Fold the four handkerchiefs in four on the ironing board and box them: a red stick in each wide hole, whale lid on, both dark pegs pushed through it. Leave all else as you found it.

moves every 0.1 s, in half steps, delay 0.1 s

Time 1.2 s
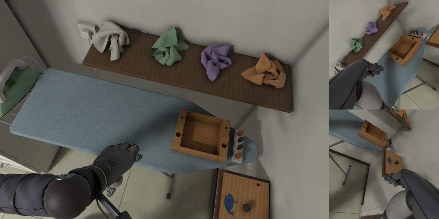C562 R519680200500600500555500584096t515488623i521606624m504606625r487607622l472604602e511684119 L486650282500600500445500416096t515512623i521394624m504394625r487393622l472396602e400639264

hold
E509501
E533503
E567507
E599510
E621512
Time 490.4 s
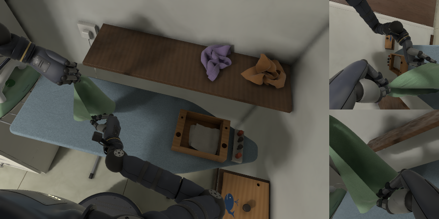C562 R449695341422547541547500588000t515538626i525549625m507550627r490541566l479539560e547674264 L443645354544579544429500570000t518455624i521446627m505460621r490457556l478458551e338636331

Rt503527488i495488495m498486492l501500497
hold
Rr500500497l501501497
hold
Rr499500497l500500498
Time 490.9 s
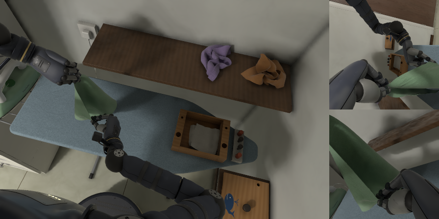C562 R449695341422547541547500588000t514539625i525547625m505548626r491541562l479539556e547674264 L443645354544579544429500570000t518455624i521446627m505460621r490457556l478458551e338636331

Rr499500497l500500498
Rl500500498
Rr500501497l500501498
Rl500501498
Rr500501498
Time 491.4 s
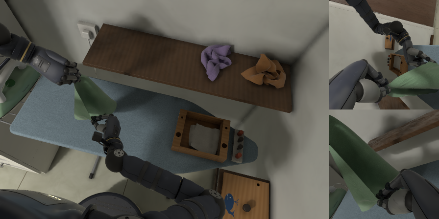C562 R449695341422547541547500588000t514539625i525547625m506548626r490541558l479540553e547674264 L443645354544579544429500570000t518455624i521446627m505460621r490457556l478458551e338636331

Rr500501498l500501499
Rl500501499
Rr500501499
Rr500501499
hold
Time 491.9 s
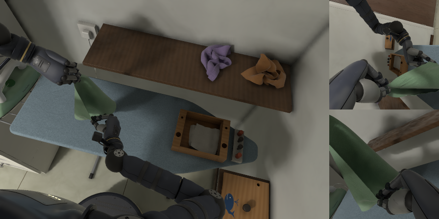C562 R449695341422547541547500588000t514539625i525547625m506548626r490542556l478542551e547674264 L443645354544579544429500570000t518455624i521446627m505460621r490457556l478458551e338636331

hold
hold
R504498500499498498500e509488507 L498502501497494503500
R511494500499496496500e518480508 L499504503493486505500
R520490501499494496500e524476506 L499504503491480505500
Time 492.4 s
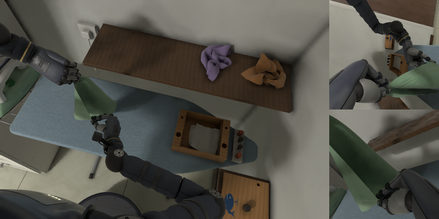C562 R450694341422548540546500589000t514539625i525547625m506548626r490543556l478542551e548672265 L443645354541580544427500568000t518455624i521446627m505460621r490457556l478458551e338635331

R522488501498494494500e526472505 L500506504489476506500
R524488502497494493500 L500508504488474507500
R525486504495492493500 L500508504488472507500
R527486505495492491500 L498508507488472509500
R528486507497492491500 L498508507486472509500
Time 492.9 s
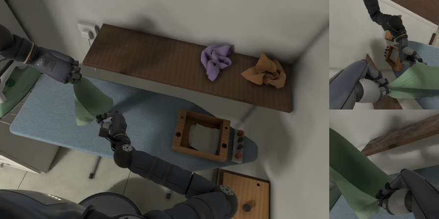C562 R456691341423554534540500592000t514540625i525547625m506548626r490543556l478542551e555663266 L442648355525587543413501549000t518455624i521446627m505460621r490457556l478458551e339633332

R526486507497492493500 L499510509486470507500
R526484507497492493500 L499510509488470507500
R526482507497492491500 L498510507486470503500
R526482507496490489500 L496508508485470501500
R527482509497490486500 L495510510485472499500
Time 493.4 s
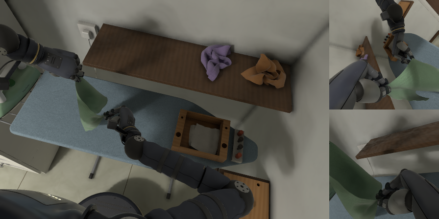C562 R463688343425561526533500594000t514540625i525547625m506548626r490543556l478542551e562652268 L441651357509593536403501523000t518455624i521446627m505460621r490457556l478458551e341632334

R527480509497492486500t503525489 L498510511485472499500
R528480511498492488500 L497512510485470501500
R528480511498492488500 L497510510485470501500
R528480511495490487500 L498510511485472499500
R526480512495490487500e512450510 L498510511485472499500
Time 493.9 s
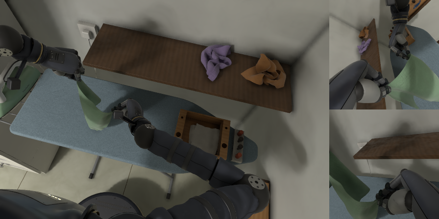C562 R471683345431570518525499597000t514540625i525547625m506548626r490543556l478542551e566640270 L440654360501597523400502495000t518455624i521446627m505461621r490457556l478458551e342633334

R526480514498492488500e510452509 L496512512485470499500
R525480514498492488500 L496512512485470499500
R522480513497490486500 L497512510487470499500
R520480514497490486500 L497512510489470498500
R518482515497490486500 L495514510488472496500e497500497
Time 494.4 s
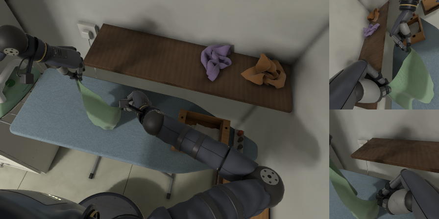C562 R478678349439579510516500599000t514540625i525547625m506548626r490543556l478542551e568628272 L439657363497600509406500467000t518455624i521446627m505461621r490457556l478458551e343634334

R516482515499490485500 L495514510489470493500
R516482513500490487500 L495516510491470493500
R516482513500490487500 L495516510491470493500
R516482513499490485500 L498516511491470493500
R516482513499490485500 L497516510490470491500
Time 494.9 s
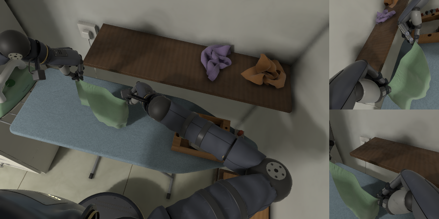C562 R483673352449586504507499600000t514540625i525547625m505548626r490543556l478542551e568621275 L438661365503600498419501442000t518455624i521446627m505461621r490457556l478458551e342636333

R514482514500490487500 L497518510490470491500
R514482514500490487500 L497516510491470493500
R511484513500492487500 L496516508492474495500
R509486512500494489500 L498514507493478494500
R505490509499494492500 L498510505494482496500
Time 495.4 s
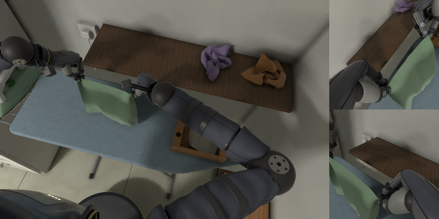C562 R487669356459591499498500600000t514540625i525547625m505548626r490543556l478542551e567616277 L437666368511599491437500422000t518455624i521446627m505461620r490457556l478458551e341640331

R504492505500496494500 L499506503497488497500
L499504503499494498500
R500500500 L500502500
R500500500
hold
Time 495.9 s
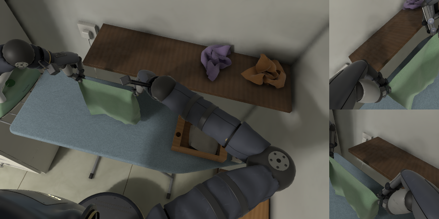C562 R488667357463593498496500600000t514540625i525547625m505548626r490543556l478542551e566615278 L437667368514599490443500418000t519455624i521446627m505461620r490457556l478458551e341640331

hold
hold
hold
hold
hold
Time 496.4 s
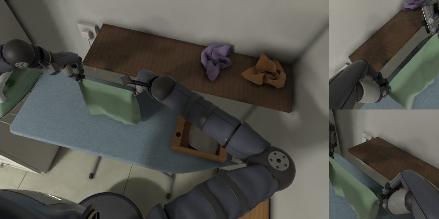C562 R488667357463593499496500600000t514540625i525547625m505548626r490543556l478542551e566615278 L437667368514599490443500418000t519455624i521446627m505461620r490457556l478458551e341640331

hold
hold
hold
hold
hold
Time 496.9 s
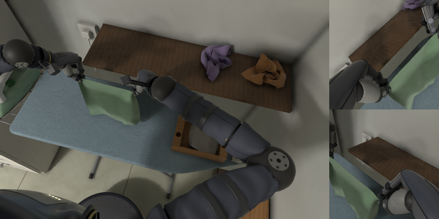C562 R488667357463593499496500600000t514540625i525547625m505548626r490543556l478542551e566615278 L437667368514599490443500418000t519455624i521446627m505461620r490457556l478458551e341640331

hold
hold
R501504502500498496500 L500504500501500502500
R501508502501496491500 L499508503
R501512502501496487500 L499512503501500504500
R500516500500494483500 L498516501
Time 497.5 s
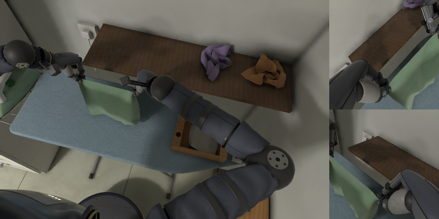C562 R488669357467594498494500600000t514540625i525547625m505548626r490543556l478542551e565614280 L437668369513599491443500418000t519455624i521446627m505461620r490457556l478458551e341641331

R498520494499492481500 L499522496501500504500
R498522488501492480500 L498524488
R492524479500492483500e493496511 L497524480499500503500
R491524471498494488500e495496508 L494524472496500501500e491504493
R492524467495496493500 L492524467494500502500
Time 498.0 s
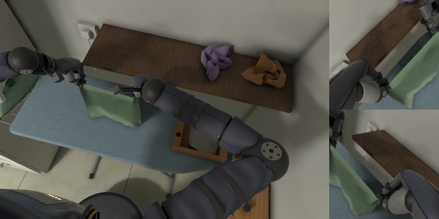C562 R488675354483598496488502599000t514540625i525547625m505548626r490543556l478542551e563614283 L436675366510599490443498418000t519455624i521446627m505461620r490457556l478458551e340643330

R490524463494498496500 L490524463495500504500
R492522460493498498500 L492522462495500504500
R492518462493498498500 L492518462493500505500
R492516462491498499500 L492516460493502505500
R490514461492498501500 L492516460493502505500
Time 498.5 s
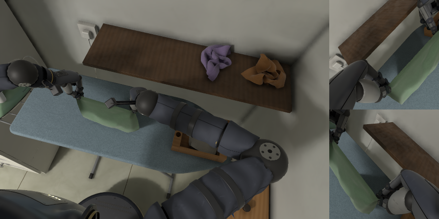C562 R486681344486599490486508599000t514540625i525547625m505548626r490543556l478542551e564616282 L434681355507599485443492418000t519455624i521446627m505461620r490457556l478458551e338645327

R489514459491500499500 L491514459493502505500
R491516459491500499500 L491514459493500505500
R490516461493498498500e502498499 L492516460493500505500
R492518462493498498500 L492518462493502505500
R490518463493498498500 L492518462493502505500
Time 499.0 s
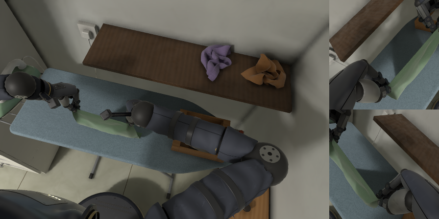C562 R483685333487598483485515598000t514541624i525547625m506548626r490543556l478542551e565617281 L432685344502598479442485420000t518455624i521445627m505461620r490457556l478458551e336646325

R492520462493498498500 L492520462493502505500
R490522463494500500500 L491522465495500504500
R490524463494500500500 L491522465495500504500
R491524465493498498500 L492524462493502505500
R493524464493498498500 L493524464495502504500
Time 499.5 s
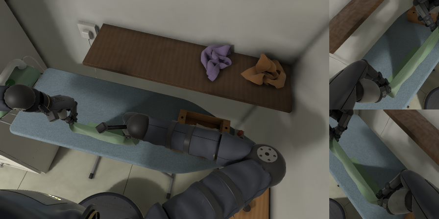C562 R481691322487596477484521596000t515541624i525547625m506548626r490543556l478542551e564621281 L429691334498597474442478422000t518455624i521445627m505461620r490457556l478458551e335649323

R491524465494498500500 L492526467495500504500
R492526467494500500500 L492526467495500504500
R492528467493500498500 L494528466493500505500
R492528467491498499500e496512506 L494528468493502505500
R493530470491498499500e496512506 L493530469493502505500
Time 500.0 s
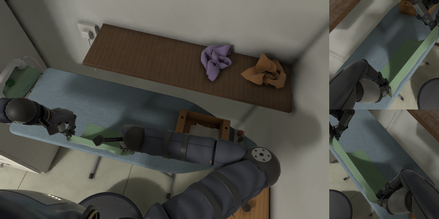C562 R479698313489595470483528595000t515541624i525547625m506548626r490543556l478542551e564625281 L427698324495595469443472423000t518455624i521445627m505461620r490457556l478458551e334653320

R493530470493498498500e496514506 L493530469495502504500
R493530469493498498500 L493530469495500504500
R492528467494500500500 L493528469493500505500
R492526467494500500500 L494526466493500505500e499506496
R494524466493498498500 L494524466495502504500e498506494
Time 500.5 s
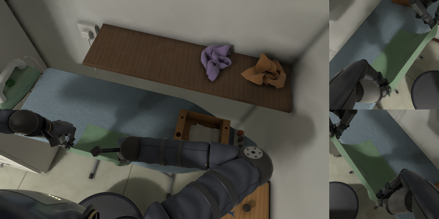C562 R476706304489593464483534592000t515541624i525547625m506548626r490543556l478542551e562630282 L425706315491593464443465426000t518455624i521445627m505461620r490457556l478458551e334656318

R494518468 L493518469494502502500
R494514472496500500500 L494514472
R494512479496500500500 L494512479497500503500
R496508484 L496508484
hold
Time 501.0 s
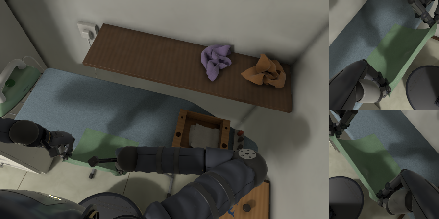C562 R475710296491591460482538591000t515541624i525547625m506548626r490543556l478542551e561634282 L423710308488591460443461427000t518455624i521445627m505461620r490457556l478458551e334658316

hold
R500500500 L500500500
hold
hold
R502494506498500501500 L502494506498500501500
R505490513496500501500 L506490515497500499500
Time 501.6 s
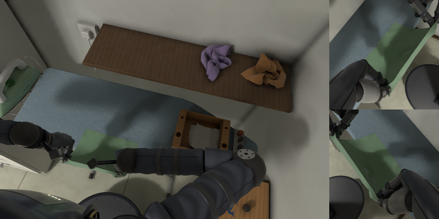C562 R475710296490591459482539590000t515541624i525547625m506548626r490543556l478542551e561634282 L423710308488591460444460428000t518455624i521445627m505461620r490457556l478458551e334658316

R508486522495498504500 L508486522496502500500
R510484526495498504500 L509486529496502500500
R511486530495500504500 L510486533496500500500
R510490533493500505500m499487492 L511490534494500500500
R508494533493498503500e498478511 L510496537492502501500
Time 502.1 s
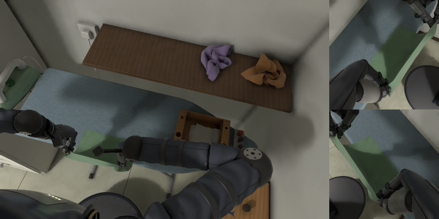C562 R477707303487588455480543588000t515541624i525547625m506549626r490543556l478542551e563629282 L426707315488589456443457430000t518455624i521445627m505461620r490457556l478458551e336656320

R509500535492498501500 L510500537493502503500
R508504538491498499500 L508504538493502505500
R508508538491498499500 L508508540491502505500
R507510536491498499500 L508510540491502505500
R508512533489498498500 L510512537493502505500
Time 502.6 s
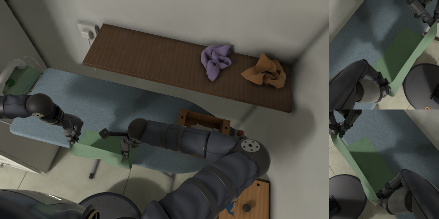C562 R479708313488584447478550584000t515541624i525547625m507549627r490543556l478542551e560626287 L428708325483584449443450435000t518455624i521445627m505461620r490457556l478458551e341655324

R508514533490498497500 L509514535494500507500
R506516534491498499500 L508516533494500507500
R505520530491498499500 L507520531493502505500
R506524528493498498500 L507524530493502505500
R506528528493498498500 L506526528493502505500
